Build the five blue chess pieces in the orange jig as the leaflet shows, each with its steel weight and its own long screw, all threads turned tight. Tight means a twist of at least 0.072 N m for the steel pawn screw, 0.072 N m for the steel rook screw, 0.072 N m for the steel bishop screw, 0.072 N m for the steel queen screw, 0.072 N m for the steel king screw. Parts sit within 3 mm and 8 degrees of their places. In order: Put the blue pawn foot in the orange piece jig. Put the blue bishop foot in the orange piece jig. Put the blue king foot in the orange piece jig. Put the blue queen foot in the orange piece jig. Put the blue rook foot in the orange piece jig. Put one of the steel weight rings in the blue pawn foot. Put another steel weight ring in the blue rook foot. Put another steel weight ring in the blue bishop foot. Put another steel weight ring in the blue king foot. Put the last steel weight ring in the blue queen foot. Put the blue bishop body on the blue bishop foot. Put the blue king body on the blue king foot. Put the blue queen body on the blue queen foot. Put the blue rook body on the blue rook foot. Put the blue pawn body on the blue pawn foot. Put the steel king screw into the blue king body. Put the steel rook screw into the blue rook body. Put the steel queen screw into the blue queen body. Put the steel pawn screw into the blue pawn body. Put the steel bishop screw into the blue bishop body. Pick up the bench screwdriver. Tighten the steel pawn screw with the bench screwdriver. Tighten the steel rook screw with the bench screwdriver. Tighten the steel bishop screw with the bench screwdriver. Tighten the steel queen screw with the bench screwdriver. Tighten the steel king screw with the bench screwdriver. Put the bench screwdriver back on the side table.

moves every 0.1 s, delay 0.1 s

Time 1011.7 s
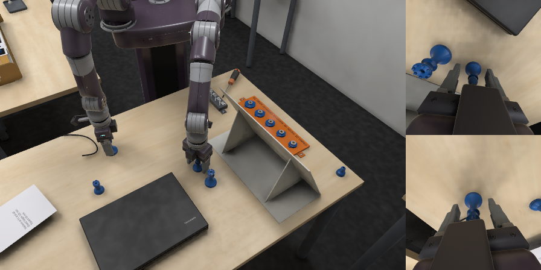C548 R410728440500600501519501402068e412603450 L496732420500600501421499561060e501631473

R501512501
R501505501
R501501501
hold
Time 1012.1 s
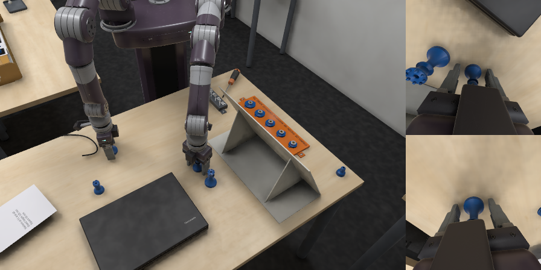C548 R411733440500600501519501402068e412607450 L496734420500600501421500561060e501632474

hold
R500499501500500500460 L501499502499501500460
R500499501500500500460 L501499502499501500460
R500499501500501500460 L500498501500500500460
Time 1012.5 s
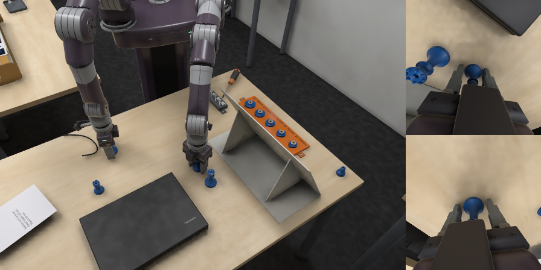C548 R410733440500600501519501402045e412607450 L496734420500600500421500562037e501631473

R500499501500501500490 L500498501500500500490
R501498501500500500490 L500499501500500500490
R501498501499499500490 L501499502500500500490
hold
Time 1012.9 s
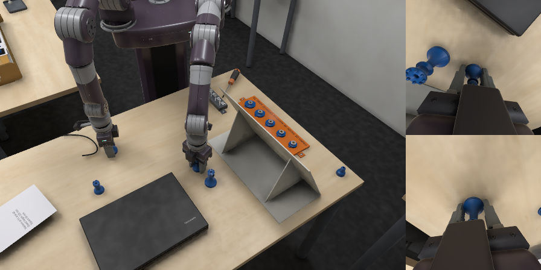C548 R411733440500600500519500402045e412606449 L496734420500600500421500561037e501632473

R500499501500500500500
hold
hold
hold
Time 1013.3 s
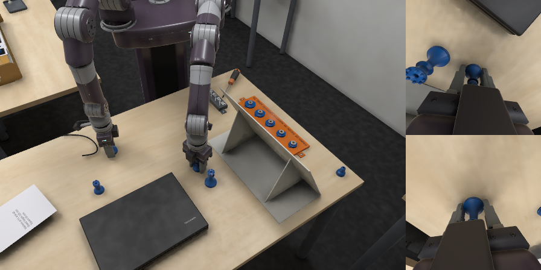C548 R410733440500600501519501402045e412606449 L496734420500600500421500561037e501632473

R501489501 L499490503
R501478501 L497481507
R500466501 L492469516
R500460502 L487462526
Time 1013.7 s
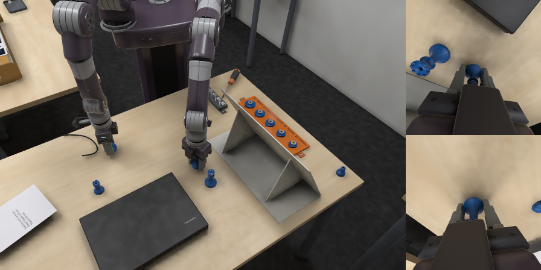C548 R411725440500600500519500402045e413599451 L494727422500600500421500561037e500620472

R500466501 L483457532
R500477501 L483456534
R500489501 L485456533
R501496501 L489455530
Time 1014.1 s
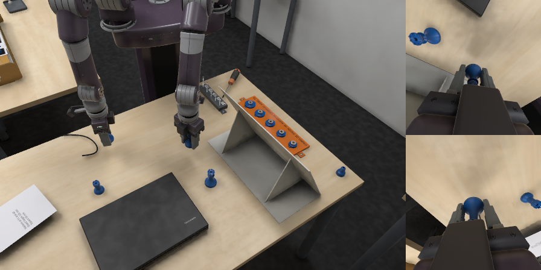C548 R410715440500600500519500402045e413589453 L487709435500600499421501561037e494594476

L495455527
L501454524
L508454519
L515454515
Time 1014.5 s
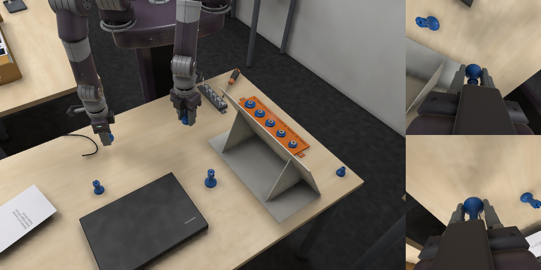C548 R411715440500600501519501402045e413589453 L487691444500600499421501561037e495575484

L523454510
L529455506
L533456503
L535457501
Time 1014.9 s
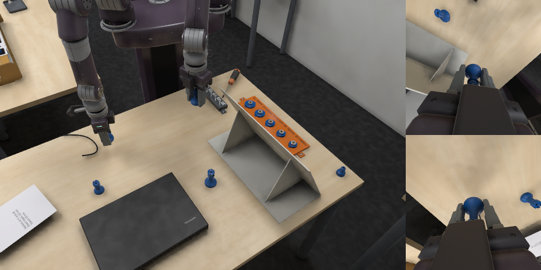C548 R411715440500600501519501402045e413589453 L498672447500600500421500561037e503561493

L534460500
L530464500
L522473500
L515483500
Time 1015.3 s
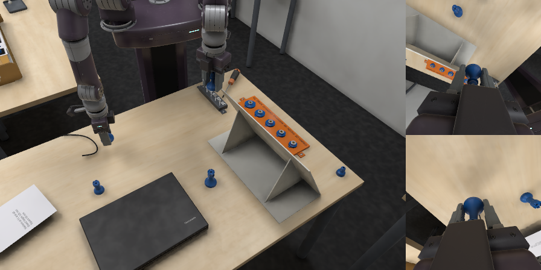C548 R411715440500600501519501402045e413589453 L510657447500600500421500561037e510554500

L508492501
hold
hold
hold
B504499500
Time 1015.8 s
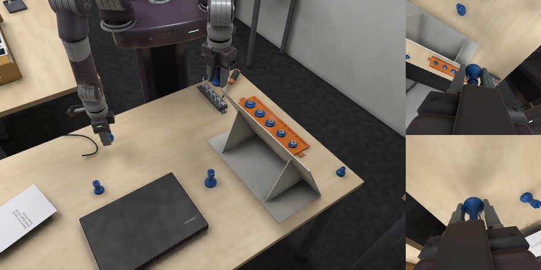C548 R411715440500600501519501402045e413589453 L512656447500600500421500561037e511553500

B515495502
B530491503
B541487504
B542487505
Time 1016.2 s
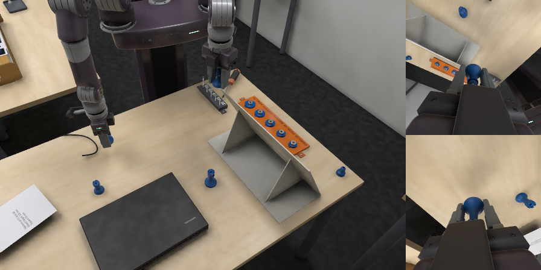C548 R412715433500600500519500402045e414589442 L513655440500600499421501561037e512553489

B536489504
B522493502
hold
hold
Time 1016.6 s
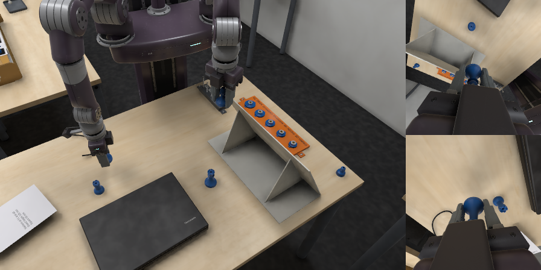C548 R413716416500600501520501402045e415589431 L514656424500600501420499560037e513552480

hold
hold
hold
hold
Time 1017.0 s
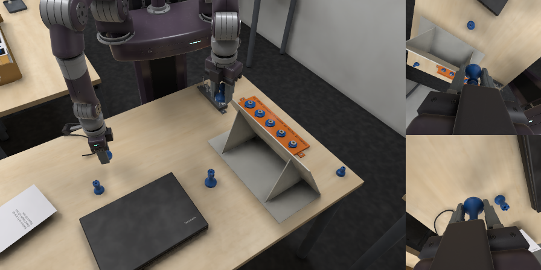C548 R413715418500600500520500402045e415589431 L514655426500600500420500560037e513553479

hold
hold
hold
hold
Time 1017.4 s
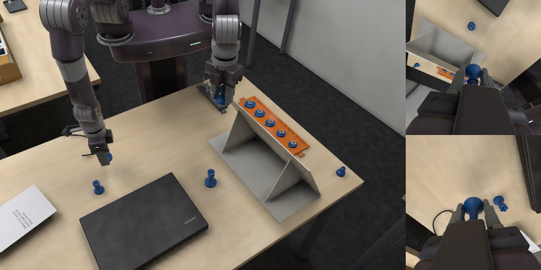C548 R413715418500600500520500402045e415589431 L514656426500600500420500560037e513553480

hold
hold
hold
hold
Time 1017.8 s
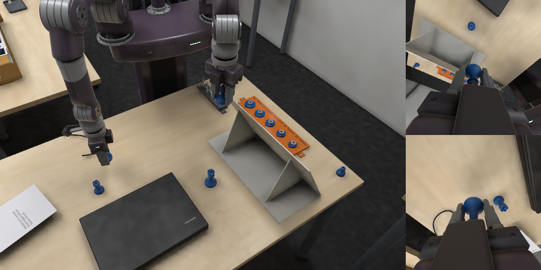C548 R413715418500600501520501402045e415589431 L514656426500600500420500560037e513553480

B501499504
B503496516
B505491533
B508486549
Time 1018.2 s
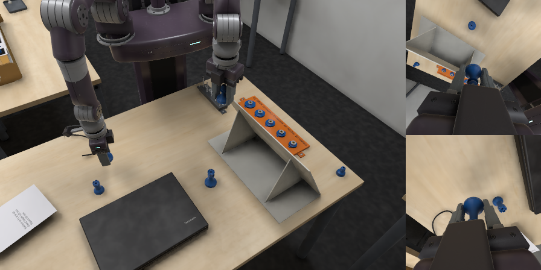C548 R416715416500600500523500403045e419589427 L517656427500600500418500558037e514553480

B510484561
B511482568
B511482568
B510483563
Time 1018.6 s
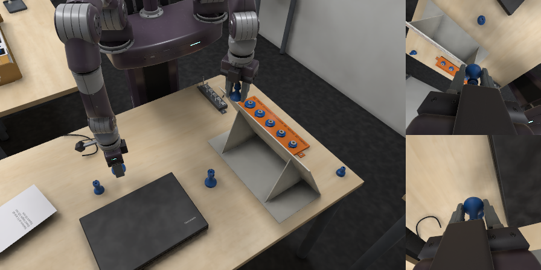C548 R432715402500600501540501408045e433589414 L529656431500600500409500542037e517553484

B509486553
B506490538
B503494521
hold
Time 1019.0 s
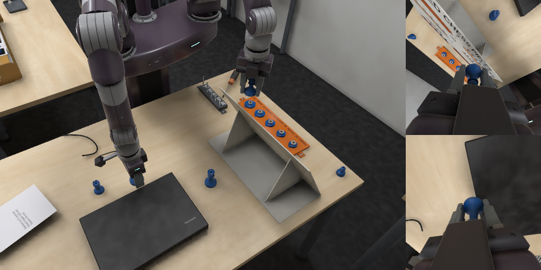C548 R446715394500600501552501415045e444589407 L538656436500600500404500529037e518553486

hold
hold
hold
hold
